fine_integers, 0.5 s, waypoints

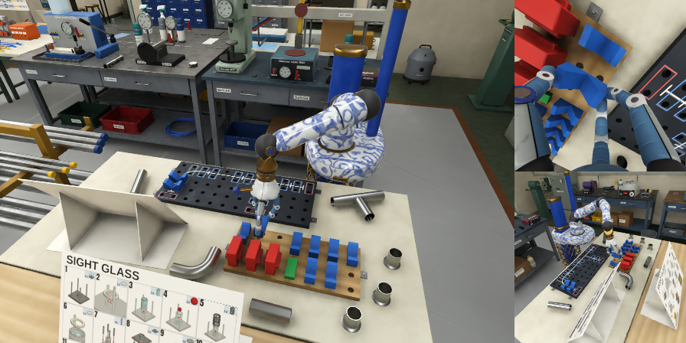R 587 -196 80, 17 0 -99, -99 -1 -17, 51, tips 0 -75 146, 8 8 148, -10 9 149. Base. Camera 1293 -19 818, -77 -21 -60, -26 97 -1
58696,-19632,8038,-21437,21214,-1856,5071,0,-7549,14551,805,813,14765,-997,855,14889,0,0,0

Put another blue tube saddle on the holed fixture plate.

46109,-33672,10627,-21505,21288,-1607,3582,0,-6183,14801,257,-206,14267,-639,274,14657,2,5,1
